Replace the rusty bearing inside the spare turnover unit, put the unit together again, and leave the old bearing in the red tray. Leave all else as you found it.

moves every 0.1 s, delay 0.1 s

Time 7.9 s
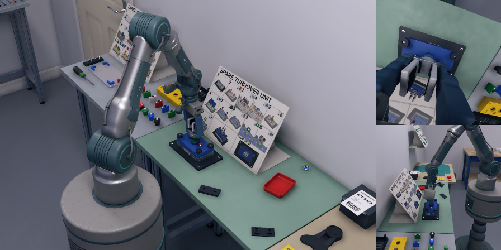C535 R493806685500600500443500582053e462669633

R456499510
R450509512
R451518512
R456526510
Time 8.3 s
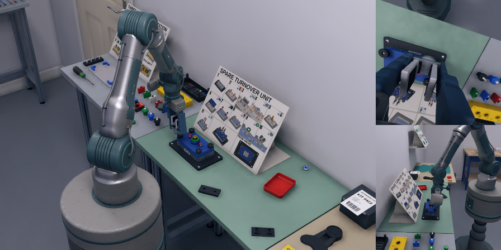C535 R474810691501600499443501582053e453669637

R461535508
R469539506
R478538504
R487529502
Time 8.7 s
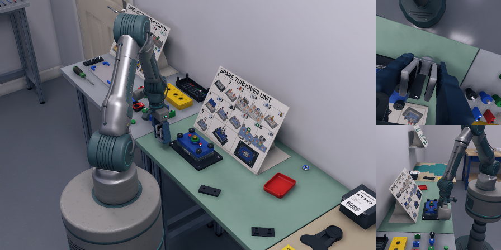C535 R460826694500600499443501582053e448678649

R494518499
R499508498
hold
hold
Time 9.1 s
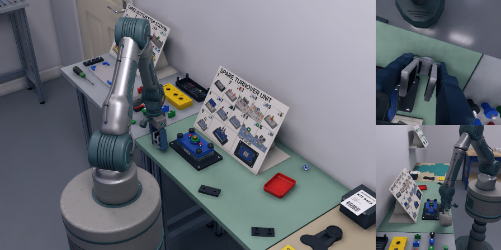C535 R458831694500600500443500582053e448682653

R500499499500500500513
hold
hold
hold
R500497499
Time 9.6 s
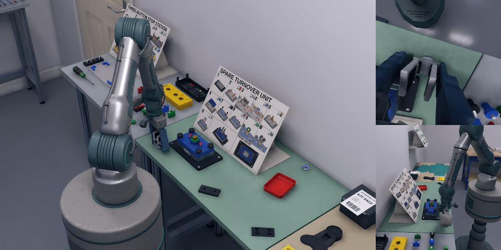C535 R458831695500600500443500582066e448682653

R500483499
R499467500
R499454500501501500500
R501450499500505500500
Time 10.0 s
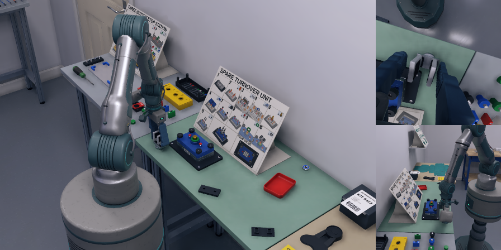C535 R458819695500600500444500583066e446674645

R508460497500521500500
R514475496500538500500
R520489495499548500500
R523496494499551500500
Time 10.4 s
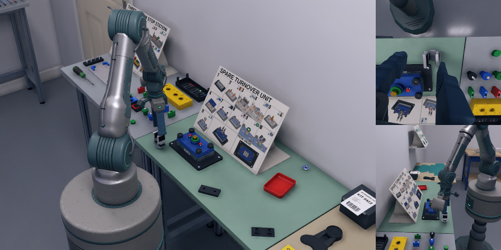C535 R463807694500600500489500599066e447668637

R525499493500552499500
R525499493500553499500
R525500493500553499500
R525501493500552499500
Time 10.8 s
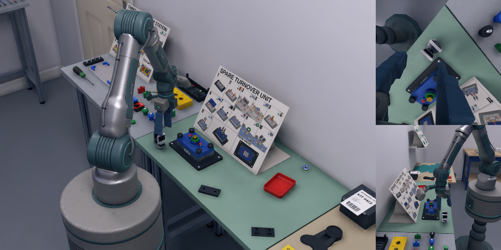C535 R474808691499600500563501578066e453669636

R525502493500552499500
R524502493500552499500
R524504493499552499500
R522505494499549499500
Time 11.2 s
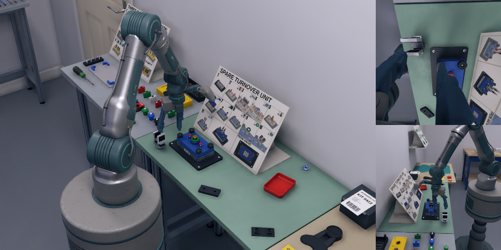C535 R485809689499600500599501510066e459670636

R513504496500531499500
hold
hold
hold
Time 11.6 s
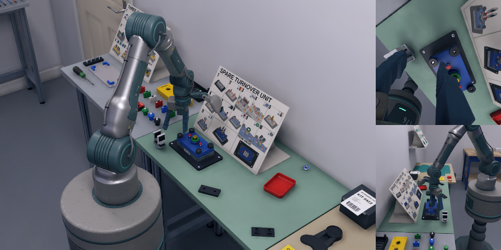C535 R488811688500600500598500483066e461671636

R500502498500500500463
R500506498
R500507498
R500507499500499500500
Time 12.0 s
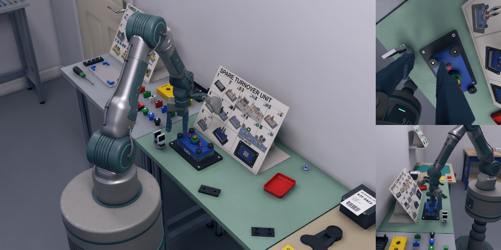C535 R488813688500600500598500482028e461672637

R500509499
R500512499
R499509499
R498504499
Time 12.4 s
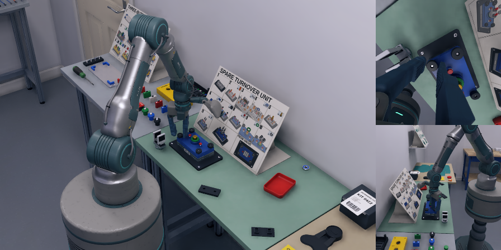C535 R488818688500600500599500483029e463675640

R498501498
hold
hold
hold
R500499499500500500471
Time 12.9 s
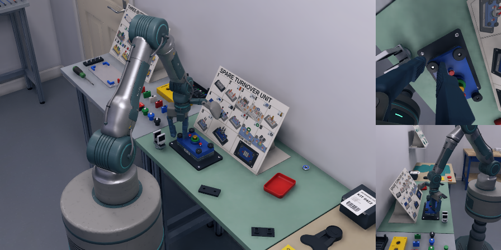C535 R488818688500600500599500483029e463675640

R499499500500496500500
R499498502500475500500
R499498504500453500500
R498498505500442501500
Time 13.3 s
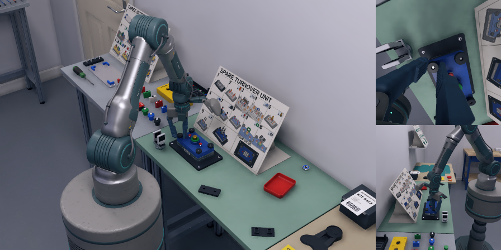C535 R488818689501600499598499519023e462675641

R496498504500440501500
R495498503501440501500
R494498502500441502500
R493498501500441502500
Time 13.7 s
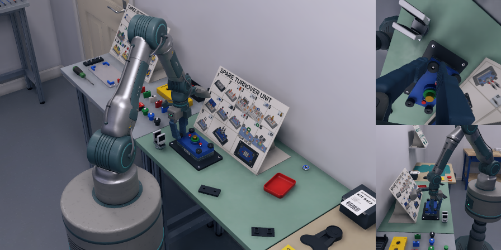C535 R486818691501600500546499589023e461676642

R493498499500441502500
R493498498499441502500
R493498496499441502500
R494498495499440501500
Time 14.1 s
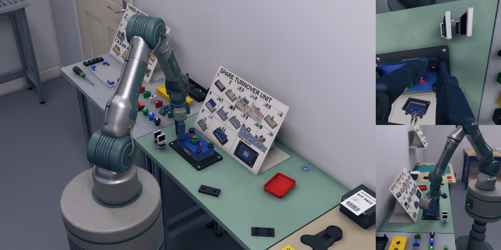C535 R484818691501600501460500592023e460675642

R495498494499440501500
R496498492499441501500
R497498492498441501500
R499498491498441500500
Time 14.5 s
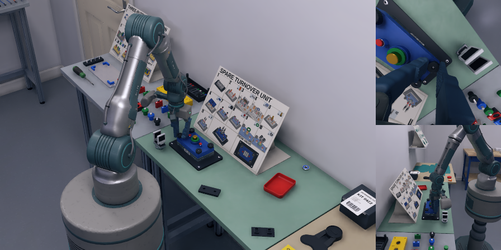C535 R482818690500600501403500526023e460674641

R500498491499441500500
R502498492499441500500
R503498492499441500500
R505498493499440500500
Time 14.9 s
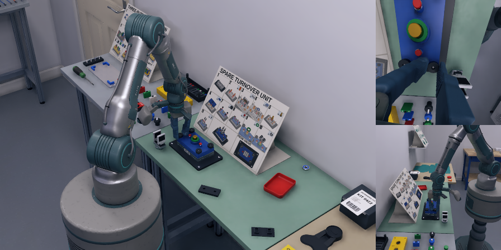C535 R482818687500600500419500441023e460674640

R505498494500440500500
R506498496500441500500
R507498497500441499500
R507498499500441499500
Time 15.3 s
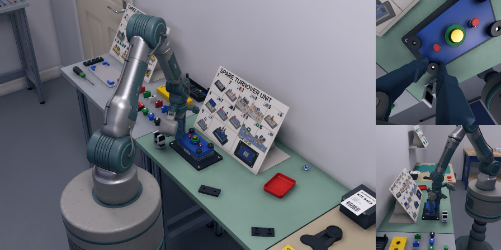C535 R484818686499600500496500400023e461674640

R506498500500445499500
R504498500501465499500
hold
hold
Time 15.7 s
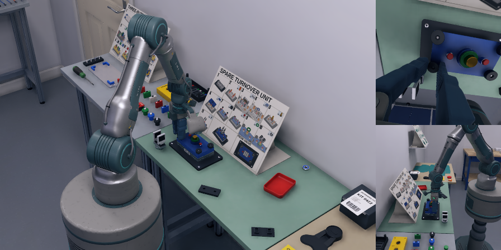C535 R486818686500600499547500412023e462674640

hold
R500498499500500500500
R501498499500500500510
R501498498500500500506
R501498497501504500500
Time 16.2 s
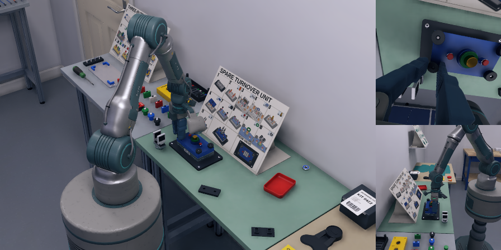C535 R486818686500600499547499412028e462674640

R498497496500525500500
R494496496500547500500
R492495498500558499500
R492495499500560500500
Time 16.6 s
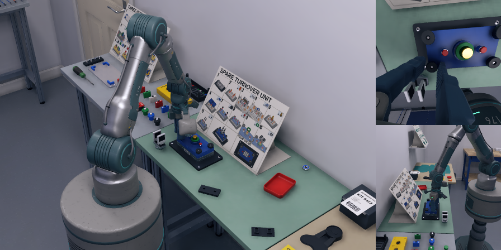C535 R485817685500600500503500400029e460673638

R492496501500560500500
R493496502500560500500
R494497503500560500500
R495498505500559500500
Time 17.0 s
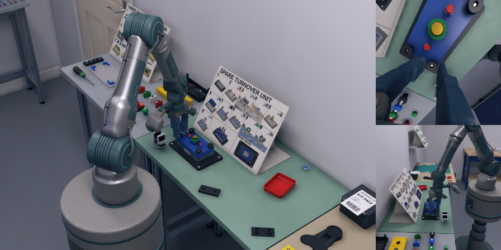C535 R482816686501600500423500436029e458672639

R497499507500559500500
R499498508501560500500
R501498507501560500500
R503499506501560500500
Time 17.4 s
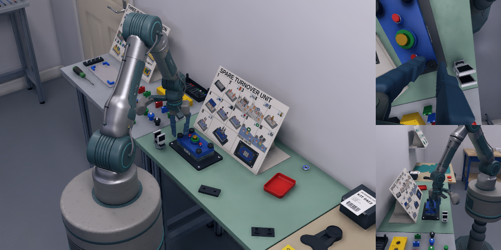C535 R481816689500600499402501520029e458673640

R505499506501559500500
R506499504501559500500
R507499502500560499500
R508499500500560499500
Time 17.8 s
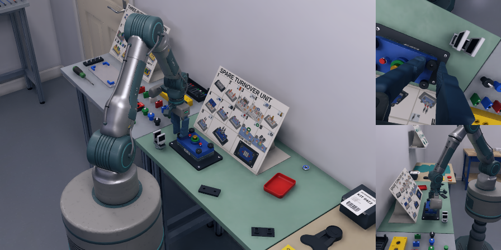C535 R483816692500600500454500589029e460674641

R507498498500559499500
R507499497501559499500
R507500496501559499500
R506502495500560499500
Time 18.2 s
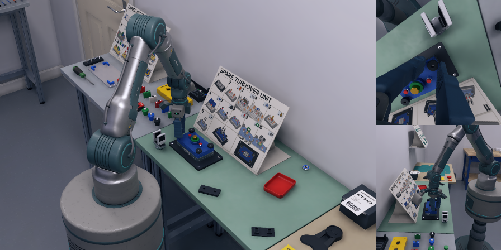C535 R486816692500600500541500591029e461675641

R505503494500560499500
R503503493500559499500
R501503492500559499500
R500502492500555500500
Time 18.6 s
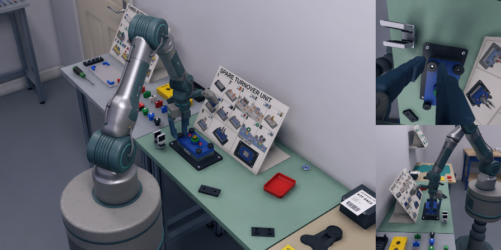C535 R488817689500600500597500525029e463675641

R499501494500535500500
hold
R500499499499501500500
hold
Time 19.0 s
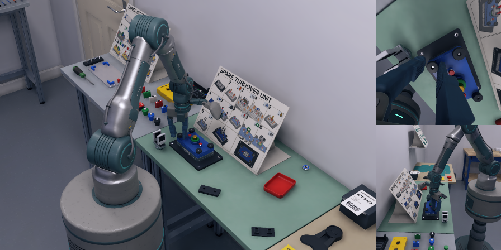C535 R488818688500600500598500483029e463675640

hold
hold
hold
R499498498
hold
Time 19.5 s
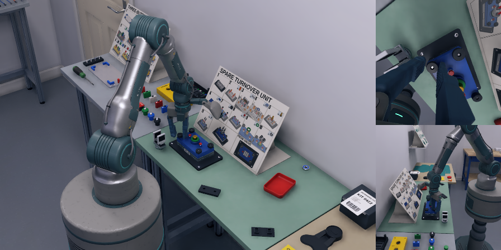C535 R488818688500600500599500483029e463675640

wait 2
R499499499500500500471
R499499499500496500500
R499499501500475500500
R498499504501453500500
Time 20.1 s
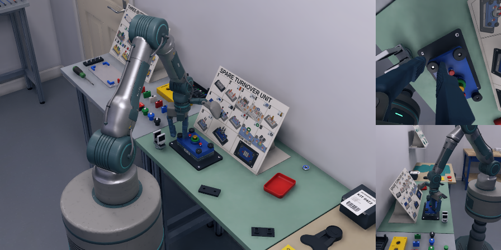C535 R488818688500600499599500490024e463675641

R497499504501442500500
R496499504500440501500
R495499503500440501500
R494499502500440502500
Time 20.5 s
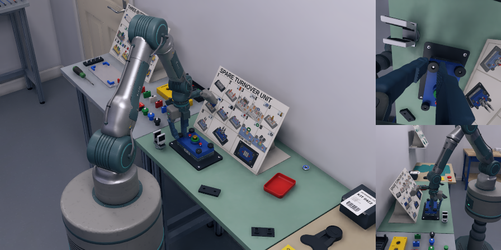C535 R487818690501600499573499568023e462675642

R493499500500440502500
R492499499500441502500
R492499497499441502500
R492499496499441502500
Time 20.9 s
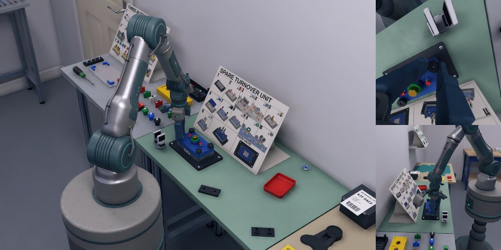C535 R485818692501600501493499600023e460675642

R493499494499440501500
R494499493499440501500
R495499492498441501500
R496499491498441501500
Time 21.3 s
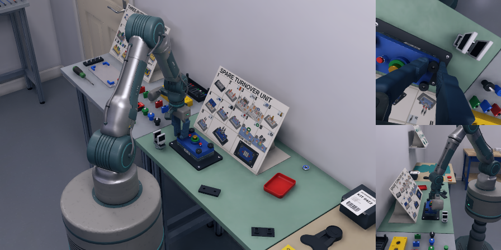C535 R482818691501600501417500556023e459674641

R498499490498441500500
R500499490498441500500
R501499490499441500500
R503499491499440500500
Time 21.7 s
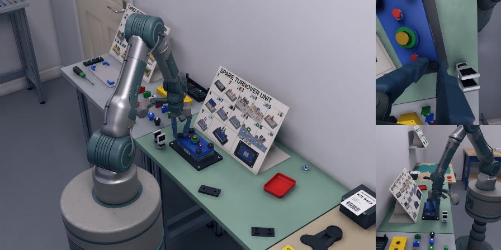C535 R482818688500600501404500471023e460674640

R504499492499440499500
R505499493499441499500
R506499494499441499500
R507499496499441499500
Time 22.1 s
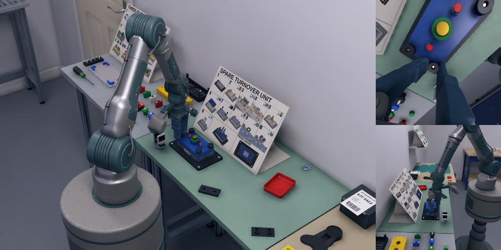C535 R483818686499600501463500407023e461673639

R507499498500441499500
R506499499500445499500
R504499499500465499500
hold
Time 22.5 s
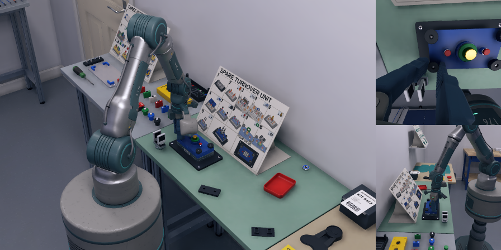C535 R485818686499600499544500410023e462674640

hold
R501499499500500500500
hold
hold
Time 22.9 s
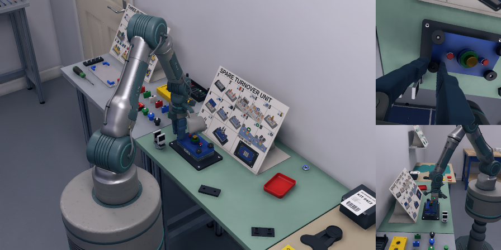C535 R486818686500600499548499412023e462674640

R501499498501500500510
R501499497501504500506
R499497495500525500500
R495495496500548499500
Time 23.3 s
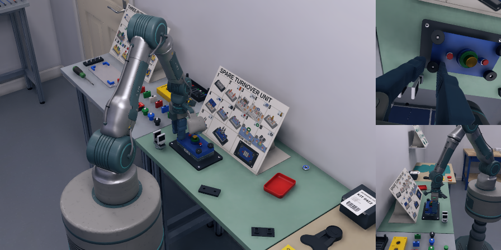C535 R486818685500600500542500409033e462673639

R493495498500559499500
R492495500500560500500
R492495501500560500500
R492495501500559500500
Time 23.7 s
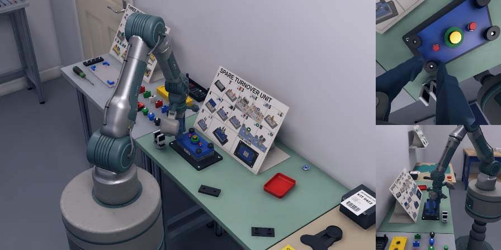C535 R483816685501600500458500409029e459672638

R494497503500559500500
R495498505501560500500
R497499507501560500500
R499499508501560500500
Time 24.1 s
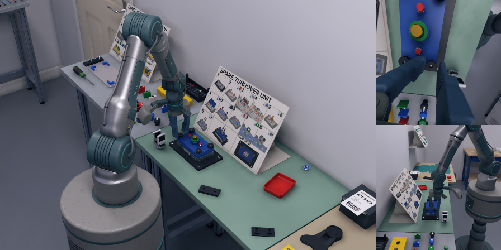C535 R480816687501600499403501476029e458672639

R502499508501559500500
R503499506500559500500
R504499505500560500500
R506499504501560500500
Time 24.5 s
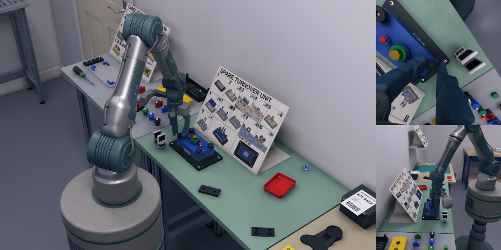C535 R481816691500600499420501560029e459674641

R507498502501559499500
R508498500501559499500
R507499499500559499500
R507499497500560499500
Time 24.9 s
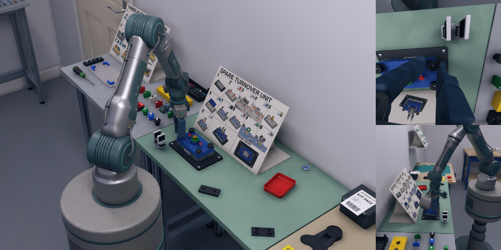C535 R484816692500600500497500600029e460675641

R507500496500560499500
R506501495501559499500
R505503494500559499500
R503503492500559499500
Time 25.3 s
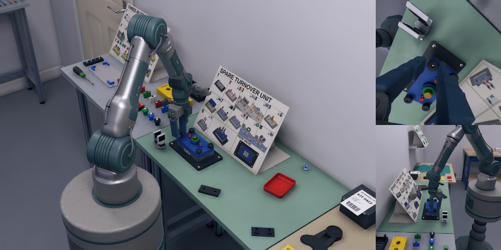C535 R487816691500600500576500564029e462675641

R501503492500560499500
R500502492500556499500
R499500495499535500500
hold
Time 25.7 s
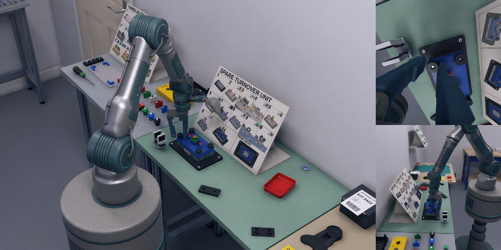C535 R488818688500600500599500487029e463675640

R500499499500501500500
hold
hold
R499499499500499500471
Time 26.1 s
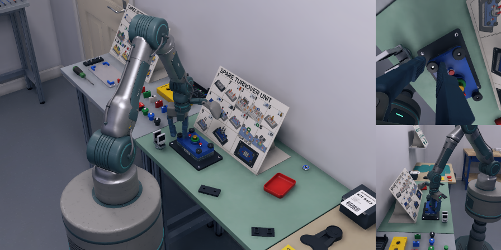C535 R488818688500600500598500483029e463675640

R499499499500496500500
R499499501500475500500
R499498504500453500500
R498498505500442500500
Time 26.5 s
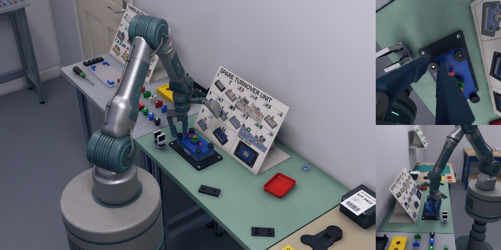C535 R487818688500600500600500508022e462675641

R497498505501440501500
R495498504501440502500
R494498503500440502500
R493498501500441502500
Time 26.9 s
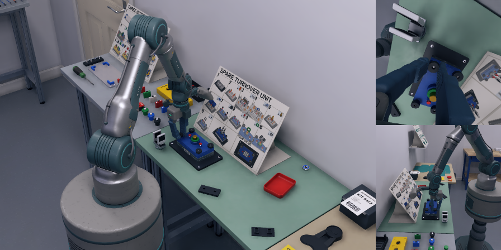C535 R487818691501600500556499583022e461675642

R492498499500441502500
R492498498499441502500
R492498496499441502500
R493498494499441501500
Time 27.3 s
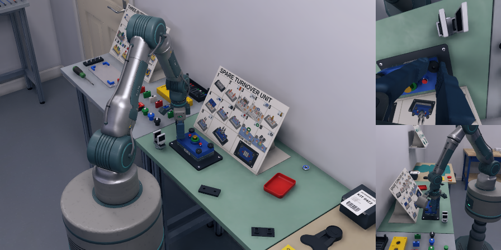C535 R484818691501600501470499595022e460675642

R493498493498441501500
R495498492498441501500
R496498491498441501500
R498498490498441500500
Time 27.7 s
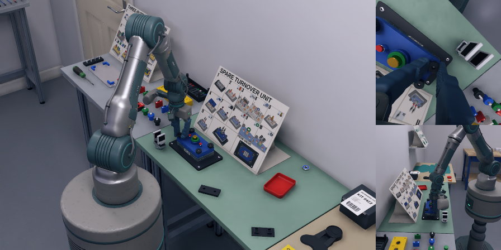C535 R482818690500600502407500536022e459674641

R499498490498441500500
R501498490498441500500
R502498490498441500500
R504498491499441499500
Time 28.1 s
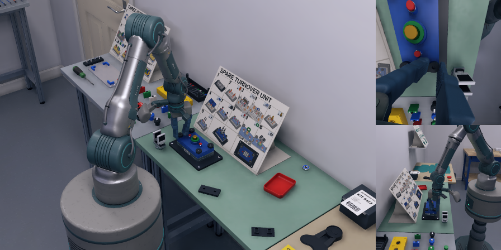C535 R482818688499600501413500450022e460673640

R505498492499441499500
R506498494499441499500
R507498495500441499500
R507498497500441499500
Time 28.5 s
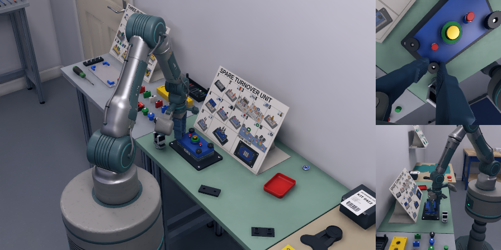C535 R484818686499600500485500401022e461673639

R507498498500445499500
R505498499500465499500
hold
hold
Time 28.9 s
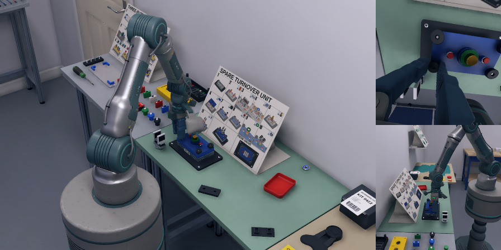C535 R485818686500600499548500412022e462674640

hold
R502498497500501500510
R502498496500505500507
R499497495500526499500
